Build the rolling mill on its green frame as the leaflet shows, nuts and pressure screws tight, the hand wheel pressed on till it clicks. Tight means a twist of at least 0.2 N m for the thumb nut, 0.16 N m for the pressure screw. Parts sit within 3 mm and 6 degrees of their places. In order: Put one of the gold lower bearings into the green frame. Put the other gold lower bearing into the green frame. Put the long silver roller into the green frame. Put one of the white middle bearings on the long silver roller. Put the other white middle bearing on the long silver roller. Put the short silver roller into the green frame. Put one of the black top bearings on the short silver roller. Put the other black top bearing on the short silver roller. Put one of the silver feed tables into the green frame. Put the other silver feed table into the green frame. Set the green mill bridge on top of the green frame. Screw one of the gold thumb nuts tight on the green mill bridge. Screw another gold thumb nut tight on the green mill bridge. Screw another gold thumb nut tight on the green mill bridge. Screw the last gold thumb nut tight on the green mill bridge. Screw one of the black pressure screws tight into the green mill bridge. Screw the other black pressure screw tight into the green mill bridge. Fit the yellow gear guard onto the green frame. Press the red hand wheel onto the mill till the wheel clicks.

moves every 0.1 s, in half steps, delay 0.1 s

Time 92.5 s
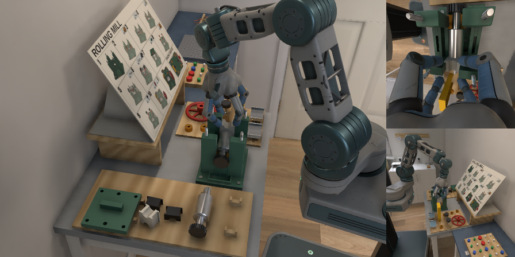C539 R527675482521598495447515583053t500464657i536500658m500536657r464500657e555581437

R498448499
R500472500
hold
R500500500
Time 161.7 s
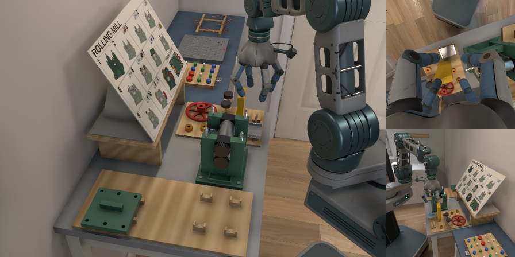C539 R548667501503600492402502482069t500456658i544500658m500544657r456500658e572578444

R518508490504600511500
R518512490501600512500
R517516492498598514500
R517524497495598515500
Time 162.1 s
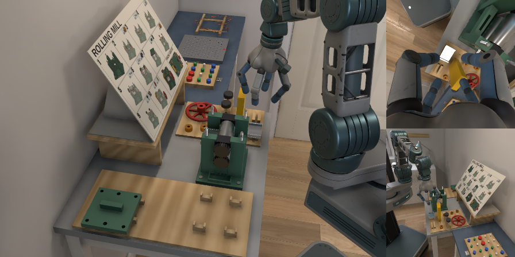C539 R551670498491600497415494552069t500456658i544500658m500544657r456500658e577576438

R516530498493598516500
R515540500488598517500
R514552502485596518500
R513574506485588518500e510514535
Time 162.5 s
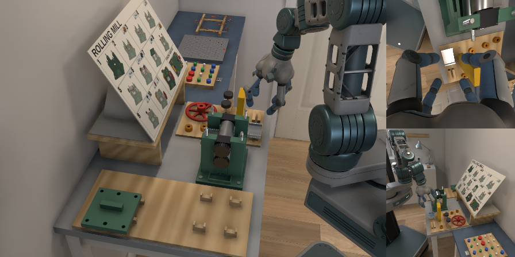C539 R554677498479598502472492596069t500456658i544500658m500544657r456500658e580575437

R512588508486576516500
R509580504491550511500
R505560504498524505500
R502532501
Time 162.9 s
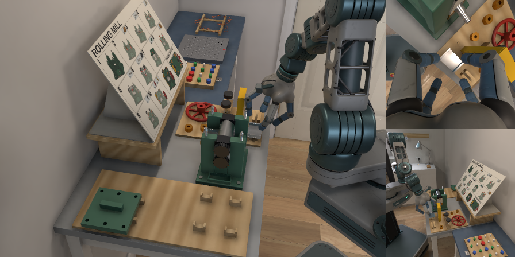C539 R556693500471596505518500598069t500456658i544500658m500544657r456500658e582578447

R501510498
hold
R500500500
hold
R500506500
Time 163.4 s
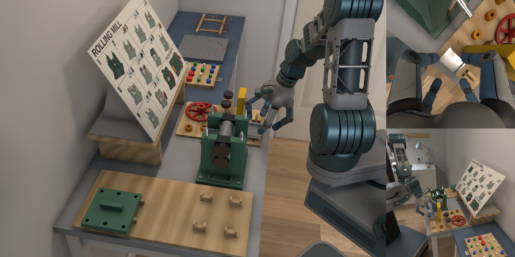C539 R556696500471596506520500598069t500456658i544500658m500544657r456500658e582580450

R502518501
R502526501498500499500
R500528500
R500526500
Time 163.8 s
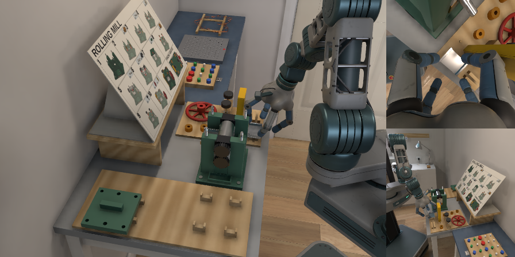C539 R556699499471596505519500598069t500456658i544500658m500544657r456500658e582581452

R501522498
R500516500
hold
hold
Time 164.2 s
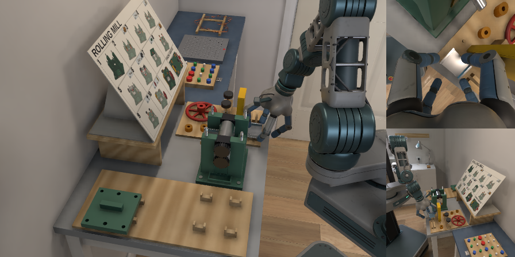C539 R556704499471596505520500598069t500456658i544500658m500544657r456500658e582583456

hold
Rt500511500i495500500m500490500r510500500
hold
Rt500506500i495500500m500495500r505500500
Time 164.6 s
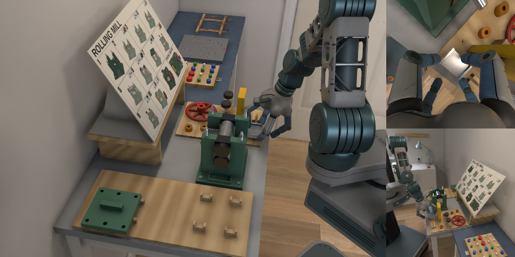C539 R556704500471596505520500598061t500461658i541500658m500540658r461500658e582583456

Rt500499499i495500500m500501500r504500500
Ri495500500
Rt500507498i495500498m500492498r506500498
Rt500514497i487500496m500482495r514500495
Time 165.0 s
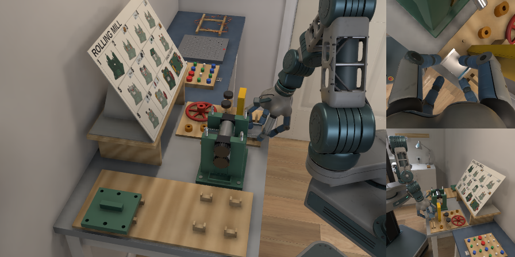C539 R556704500471596505520500598062t500460658i535500658m500542658r466500658e582583456

Rt500519494i480500492m500473491r521500491
Rt500518494i481500492m500471489r519500492
Ri489500495r511500495
Ri497500498m500472489r503500498
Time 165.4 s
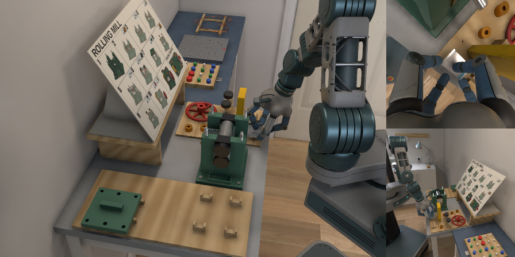C539 R556704500471596505520500598058t500464657i516500650m500541658r486500649e582583456

Rt500516495i502500501m500473491r498500501
Rt500515495i504500502m500475491r496500502
R502498501t500514495i504500502m500477492r496500502
R500486500
R500474500i501500500m500475491r499500500
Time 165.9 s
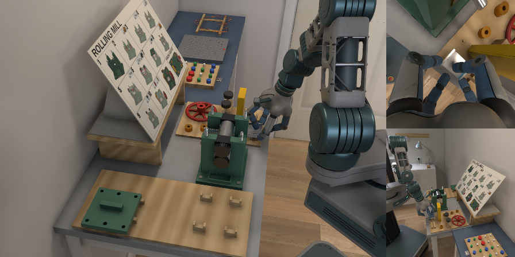C539 R556704500471596505520500598058t500464657i518500651m500541658r485500650e582583456

R501466498t500516495i498500499m500473490r502500499
R500466500t500517494i497500498m500472489r503500498
R500478500i497500499m500471489r503500499
R500492500m500472489
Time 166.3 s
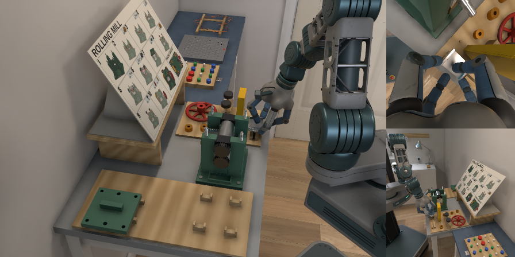C539 R556698499472596506520500598058t500464657i517500650m500541658r485500650e582580451

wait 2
Rt500515495i502500501m500474491r498500501
R501496498t500514495i503500501m500475491r497500501
R503482484501500498500
R506464463500500496500
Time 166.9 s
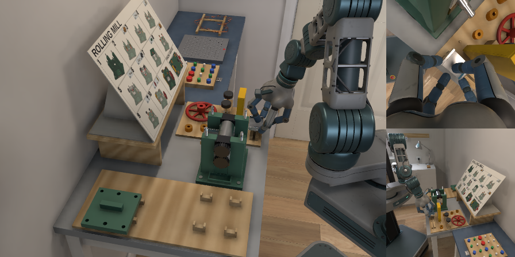C539 R556697499472596505520500598058t500464657i517500650m500541658r486500650e582579450

R510440439499500493500t500516495i498500500m500473490r502500500
R514420425498502490500t500517494i497500499m500471489r503500499
R512406420498500490500
R509398421497500488500i499500499m500473489
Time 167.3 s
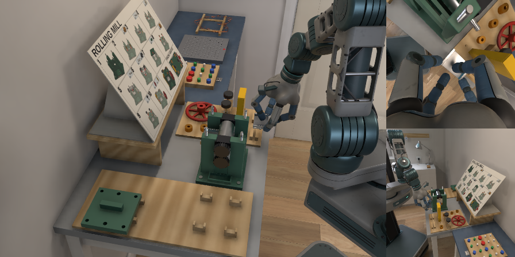C539 R558685488476597505520499598058t500464657i517500650m500540658r486500650e582574431

R503396425495500487500t500515495i501500500m500474490r499500500
R492402426494502484500i503500501m500475491r498500501
R462438434496502480500t500514495r497500501
R429482448496500480500t500515495i501500501r499500501
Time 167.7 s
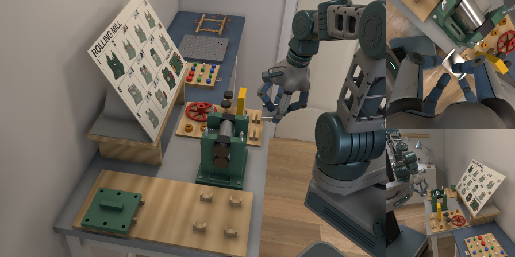C539 R559664472485599504521499598058t500463657i517500650m500540658r486500650e587574405

R420532473496500489500t500516495i499500500m500473490r501500500
R433566494498500504500t500517494i497500499m500472489r503500499
R462564502502500516500
R488544501506500527500t500516495i499500500m500473490r501500500
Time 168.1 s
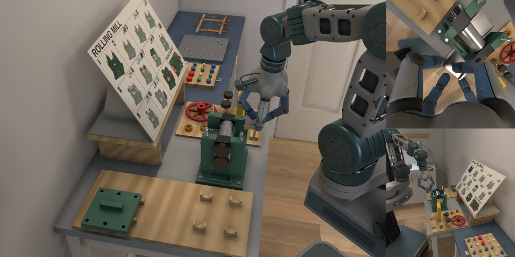C539 R545668465493600502521499598058t500463657i517500650m500540658r486500650e587573410

R503532499506500531500t500515495i501500500m500474490r498500500
R507528499506500531500t500514495i503500501m500475491r497500501e511500490
R504530500506500531500t500514496i504500502m500477492r496500502e513500501
R505530498506500531500i502500501m500476492r498500501e512502512
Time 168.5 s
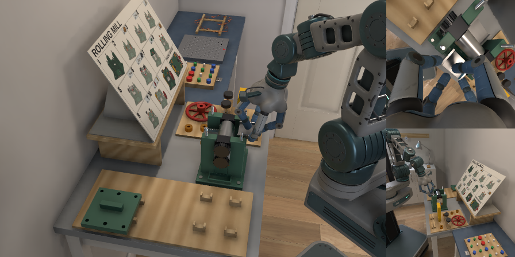C539 R543676465474596505521500598058t500463657i517500650m500540658r486500650e588573409

R504528502506500527500t500516495i498500499m500473490r502500499e510502518
R501524503505500522500e510504522
R500514500i498500499m500474490r502500499e508504517
R500506500502502505500t500515495i501500500r499500500
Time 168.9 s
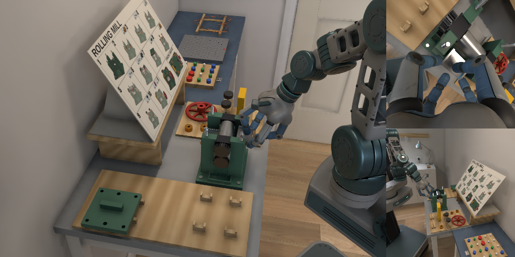C539 R543682465456589509521500598058t500463657i517500650m500540658r486500650e590574413

R499500502m500475491
R500498500500500500500
hold
Rt500516494i498500499m500473489r502500499
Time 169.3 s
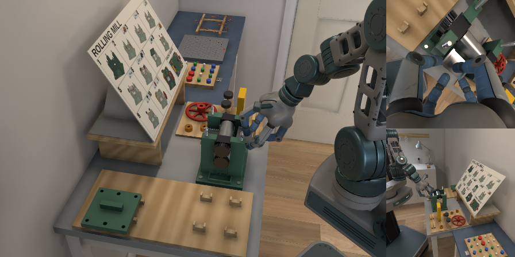C539 R543682465454588510521500598058t500463657i518500650m500540658r485500650e591574413

R500504500500500504500t500517494i497500499m500472489r503500499
R500510500503500512500
R500512500503498512500
R500508500e510506511
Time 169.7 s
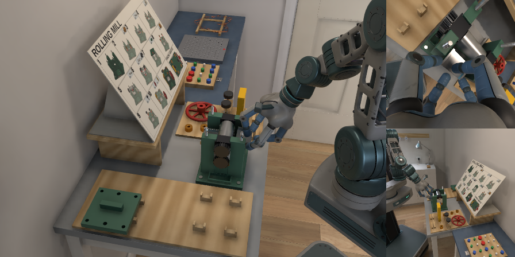C539 R543683465451586511521500598058t500463657i516500650m500540658r487500649e591574415

R499506502t500516495i502500501m500474490r498500501e511506505
Rt500515495i503500501m500475491r497500501e508504501
R497502501t500514495
R497502501i502500501m500476491r498500501
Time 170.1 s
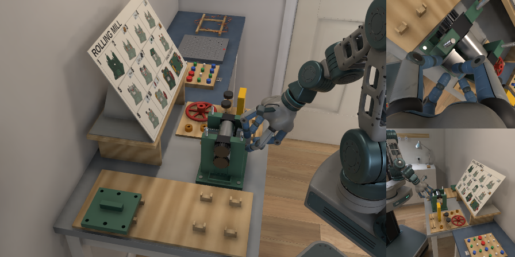C539 R543685465448585511520500598058t500463657i516500650m500540658r486500650e592575417

R498504499t500516495i499500500m500473490r501500500
Rt500517495i497500499m500472489r503500499
R498504499
hold
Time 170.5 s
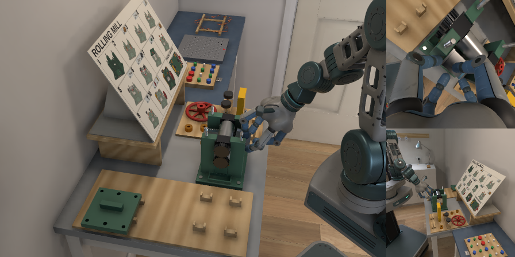C539 R542685465448585511520500598058t500463657i517500650m500540658r486500650e592575417

Rt500516495i501500500m500473490r499500500
Rt500515495i503500501m500475491r497500501
Rt500514496i504500502m500476492r496500502
Rt500510497m500482494r498500501
Rt500503499i499500500m500494499r501500500
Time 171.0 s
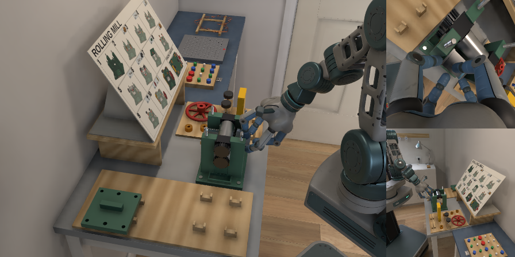C539 R542686465448585510520500598058t500463657i518500651m500540658r485500650e592575418

Rt500499500m500501500r501500499
Rt500497500i501500499m500503500r499500499
Rt500495500i504500500m500504500r496500500
Rt500492500i517500504m500507499r481500505
Rt500492500i520500505r478500506
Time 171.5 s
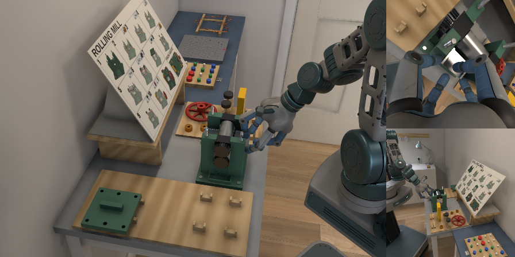C539 R542686465448585511520500598066t500460657i520500651m500544658r482500650e592575418

Rt500493500i518500505r480500506
Ri511500503m500497500r488500503
Ri506500502m500494500r493500502
R500498500r496500501
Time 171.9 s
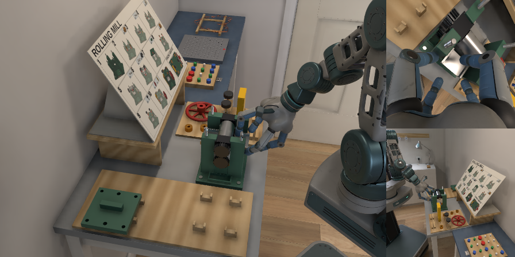C539 R542686465448585511520500598076t500453657i540500656m500547657r461500657e592575418

R504484500500502496500t500499501i502500501e509496480
R509468500498502490500t500501500i499500500m500498500r501500500e510492463
R507454499496500479500t500509498i488500497m500489497r512500497e504490453
R504448502495500467500t500515496i479500493m500479494r521500493e497492457
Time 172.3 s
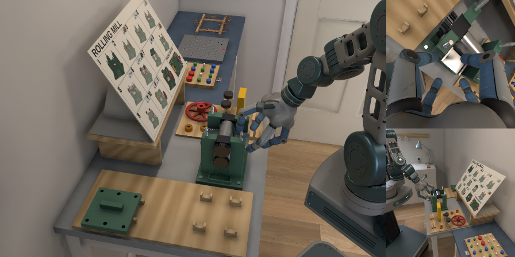C539 R544681465453588510521500598071t500453657i541500657m500543657r459500657e594575414

R497448503493500462500t500502500i501500500m500498500r500500499e492496474
R493454501492500464500t500497502i511500503m500509503r489500503
R492466503494500469500
R492478503495500478500
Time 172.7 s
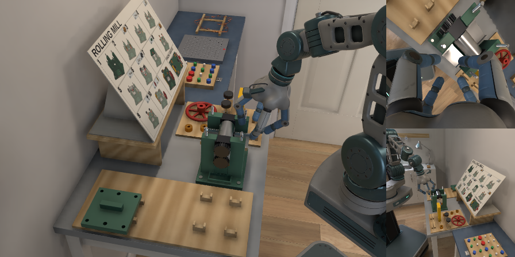C539 R544671465476597506520499598061t500458657i538500657m500538657r462500656e592574408

R496488500497500488500
hold
Ri501500500r499500500
hold
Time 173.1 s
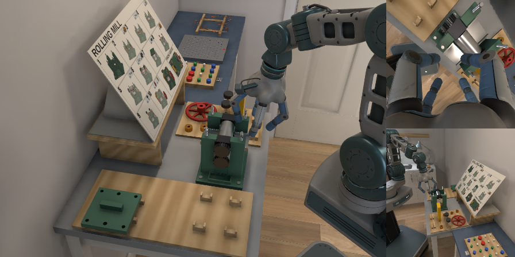C539 R543669465484599504520499598066t500457657i542500658m500542658r458500658e590574409

hold
R483492488500498500500t500512500i488500500m500488500r512500500
R464482473501496498500
R437470454501492498500t500502499i496500499m500495499r504500499
R418462439501490498500t500507497i488500496m500487496r512500496
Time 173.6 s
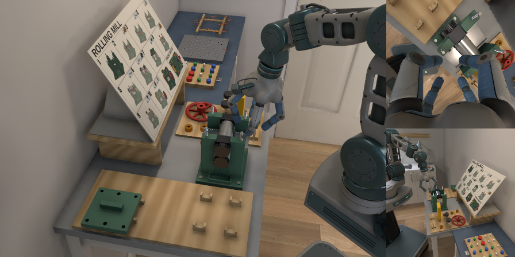C539 R539667462485599504519499598049t500466658i535500658m500535658r465500658e590574408

R405466433502486496500t500504499i495500498m500495498r505500498
R399476432502480496500t500510498i487500496m500487496r513500496
R395488435502476496500t500512496i483500493m500483493r518500493
R394502439500476496500t500496501i505500502m500504502r495500502
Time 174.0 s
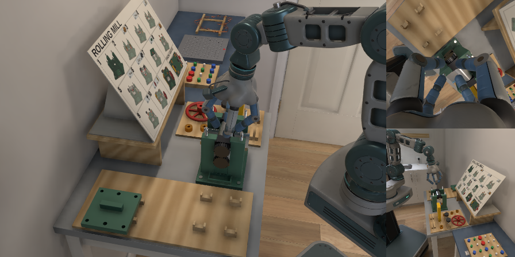C539 R520661449487599504509497600035t500472656i526500655m500526655r474500655e585574407

R392518442500474496500t500493503m500511504r490500504e420530512
R392532447500470496500i512500505m500513505r488500505
R394546452502468496500
R395556459502470496500r498500501
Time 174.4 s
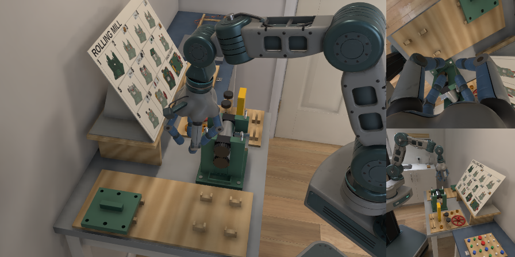C539 R498663436491600502489497599039t500470657i529500656m500528657r471500656e568580410

R396562464500470496500
R398564467500468496500
R396562468500466496500
R392556467500466496500
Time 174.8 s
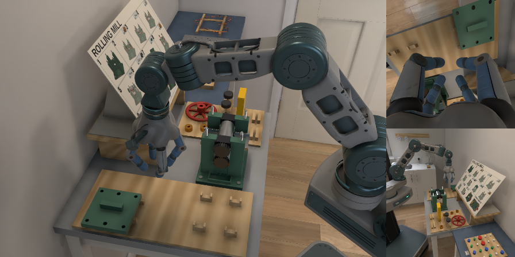C539 R476676428496600501467497594042t500470657i530500657m500530657r470500657e547592413

R392544462499470497500
R397534465499476497500
R430536475498484499500
R463542490497492501500
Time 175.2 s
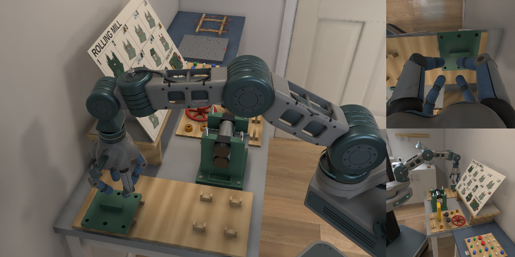C539 R454685420500600501448499585042t500470657i530500657m500530657r470500657e525611416

R486526498
R495510502
hold
hold
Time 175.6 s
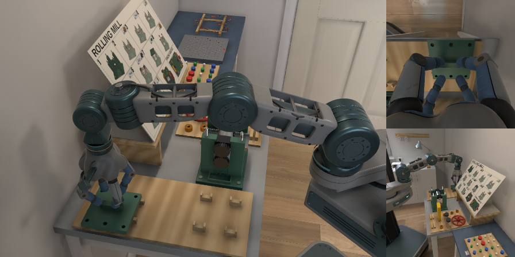C539 R449691418501600500445500583042t500470657i530500657m500530657r470500657e520619417

hold
hold
R501498503
R500498504
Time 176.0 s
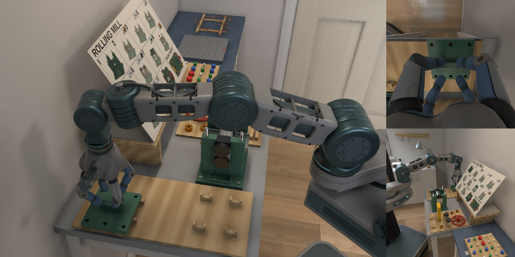C539 R449691418500600500445500583042t500470657i530500657m500530657r470500657e521619418

hold
hold
hold
R502514501e500512496
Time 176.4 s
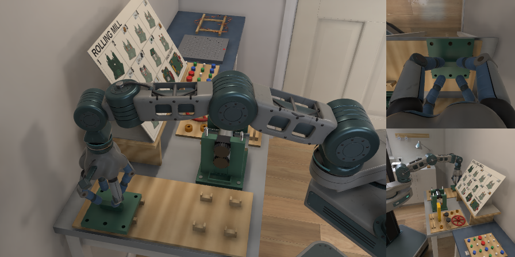C539 R449691419500600500445500583042t500470657i530500657m500530657r470500657e521619418

R502528501
R501534498
R501530498
R500526500
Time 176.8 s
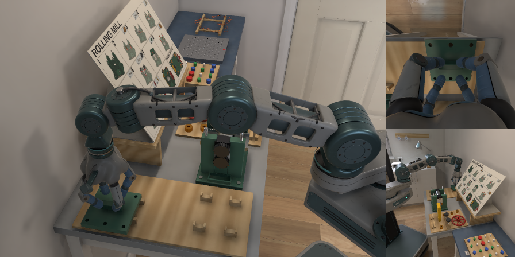C539 R449695418500600500445500583042t500470657i530500657m500530657r470500657e520621417

R500520500
R500512500
hold
hold
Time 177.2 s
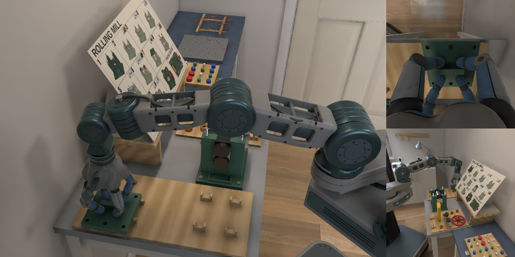C539 R449700418500600500445500583042t500470657i530500657m500530657r470500657e520623417

Rt500504500i496500500m500496500r505500500
hold
Rt500504500i496500500m500495500r505500500
Rt500504500i496500500m500495500r505500500
Rt500504500i496500500m500495500r505500500
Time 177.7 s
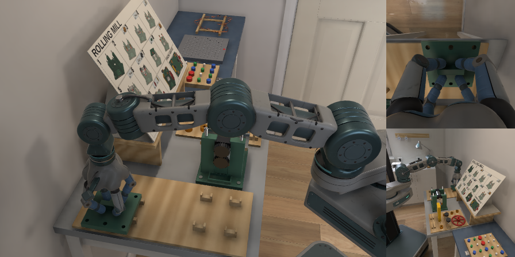C539 R449700418500600500445500583034t500473657i527500657m500527657r474500657e520623417

Rt500505500i496500500m500495500r505500500
Rt500499500i496500500m500495500r502500500
Rt500504498i494500497m500494497r506500497
Rt500513494i481500491m500482490r520500490
Rt500521489i470500482m500471482r531500481
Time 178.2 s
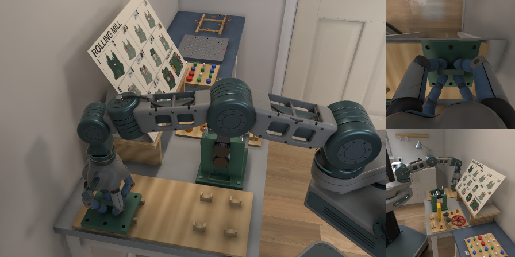C539 R449700418500600500445500583027t500476657i523500658m500522658r478500658e520623417

Rt500522487i467500479m500468479r533500478
Rt500521488m500469480r532500479
Ri469500480
hold
Rt500520489
hold
R500496500
hold
R500494500
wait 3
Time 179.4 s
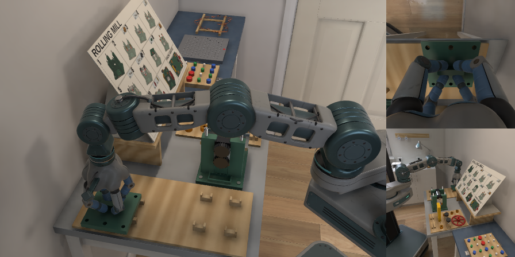C539 R449700418500600500445500583021t500479656i521500656m500519656r481500656e520623417

R502484501
R502474501
R502466501
R500464500
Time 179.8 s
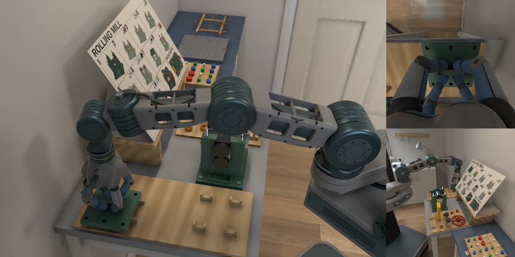C539 R449697418500600500445500583021t500479656i521500656m500519656r481500656e520621417

R500474500
hold
hold
hold
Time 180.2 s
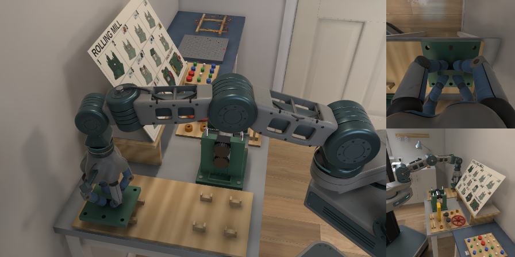C539 R449694418500600500445500583021t500479656i521500656m500519656r481500656e521620417

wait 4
R502498501
hold
hold
R501494498
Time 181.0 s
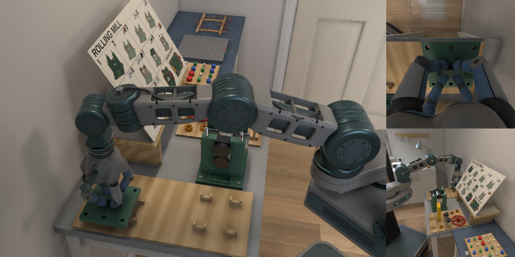C539 R449694418500600500445500583021t500479656i521500656m500519656r481500656e521620417

hold
R507486503
R521470512
R544446520
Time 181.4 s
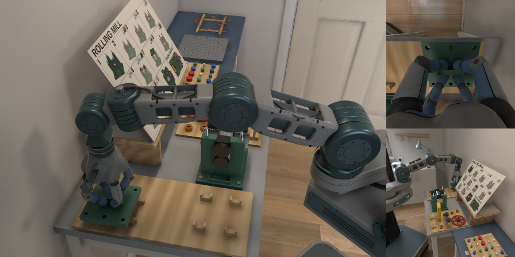C539 R450693419500600500445500583021t500479656i521500656m500519656r481500656e521619417

R564424529
R576412536e569416494
R583410544
R588416549
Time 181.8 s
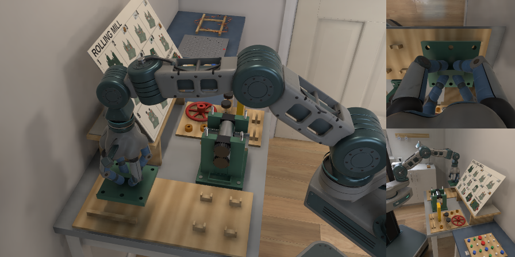C539 R461680424499600500445500583021t500479656i521500656m500519656r481500656e532603416

R590424554
R591434561
R594442564i469499479r531499479
R598452571
